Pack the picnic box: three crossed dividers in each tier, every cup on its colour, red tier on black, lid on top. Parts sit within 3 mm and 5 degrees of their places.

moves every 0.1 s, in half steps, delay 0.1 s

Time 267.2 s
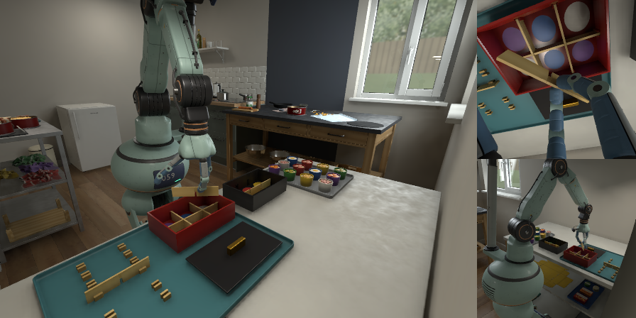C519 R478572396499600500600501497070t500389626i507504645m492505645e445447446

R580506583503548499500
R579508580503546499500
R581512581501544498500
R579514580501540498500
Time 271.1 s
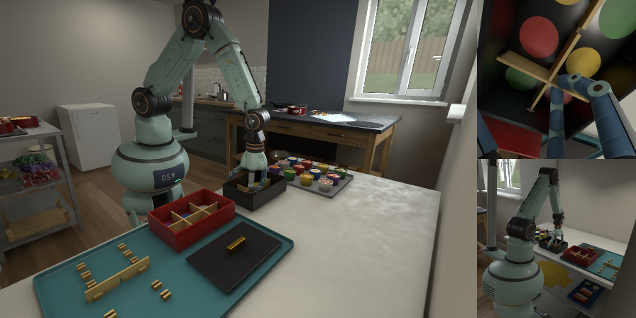C519 R514596437497600501575503433071t500389626i508505645m492505645e473460455

Ri503502500m497502500
Ri503502500m497502500
Rm497501501
Ri501501501
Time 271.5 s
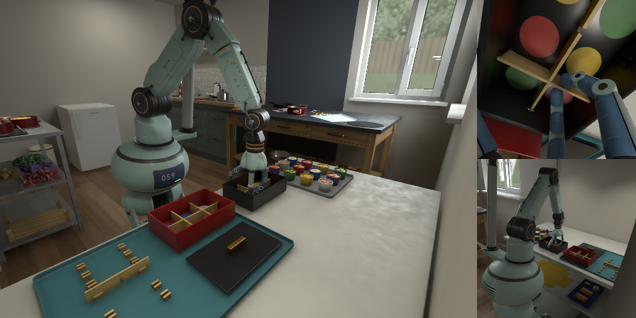C519 R513596437497600501575503433077t500389626i512507645m488507645e473460455

hold
Ri500500501m500500501
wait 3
R500478500
R499456497
R485444484500506500500
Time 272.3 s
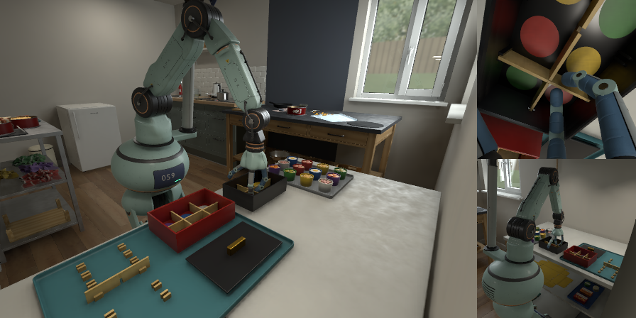C519 R514594437497600501575503433079t500389626i513508646m487508647e472459456

R470444466500514500500
R452454439500524500500
R434468420500532500500
R425482411500538500500
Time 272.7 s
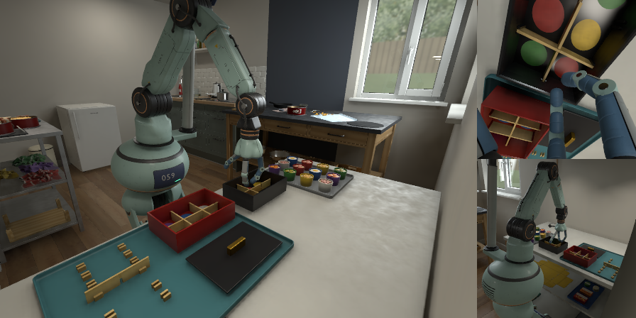C519 R507583429497600501567503426079t500389626i513508646m487508647e463452455

R424488408500542500500
R425492411499544502500
R425494411499546502500
R424496408497548501500
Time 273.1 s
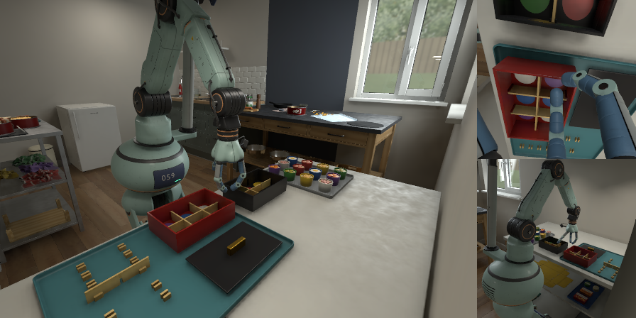C519 R492580409498600503541503409079t500389626i513508646m487508647e454450448

R424498408497550501500
R424500410498550499500
R424502408498550499500
R425504411497550501500
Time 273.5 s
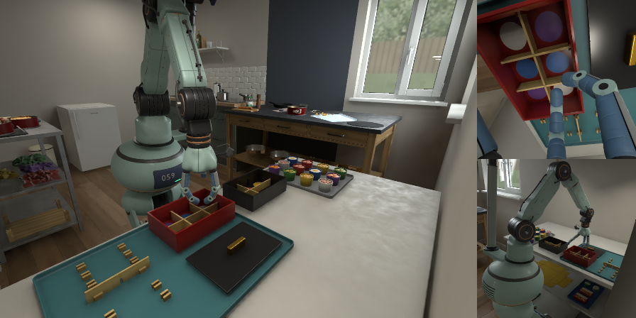C519 R475579389499600503504503400079t500389626i513508646m487508647e447453439

R427506412497548501500
R425508411497548501500
R425510411497544501500
R427514412497542501500
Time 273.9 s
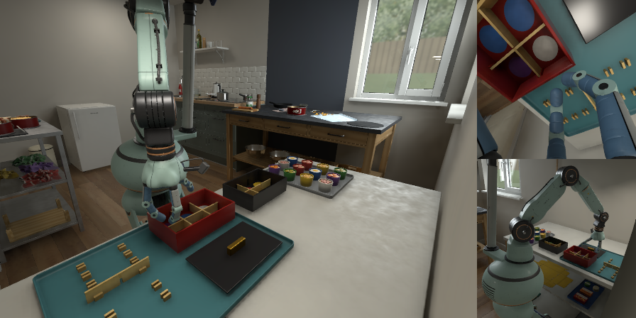C519 R459581369500600502467502406079t500389626i513508646m487508647e440458428

R426518413499540502500
R435522422499532502500
R447526435497524501500
R465532457497518501500
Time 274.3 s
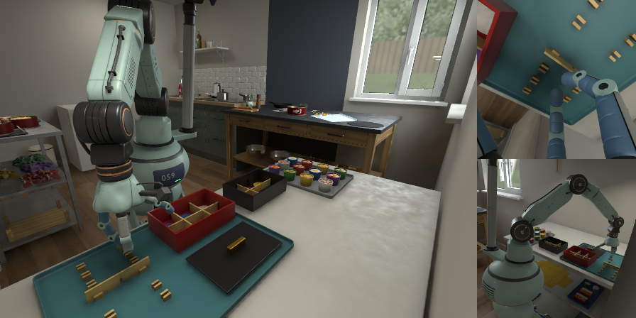C519 R444584350500600502441502419079t500389626i513508646m487508647e433468416

R482532478498510499500
R492520489498504499500
hold
hold
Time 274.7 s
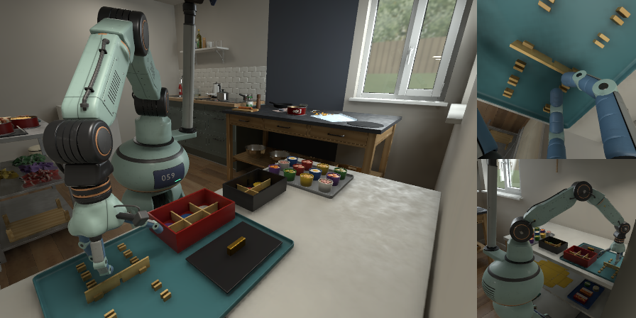C519 R439590343500600501434501425079t500389626i513508646m487508647e431475411

hold
R507508499
R512516499
R510524498
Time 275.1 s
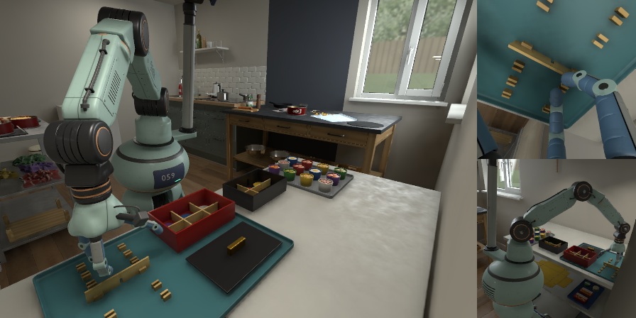C519 R439591343500600501434501425079t500389626i513508646m487508647e431475411

R505528498500502500500
R502528501
R500522500
R500512500
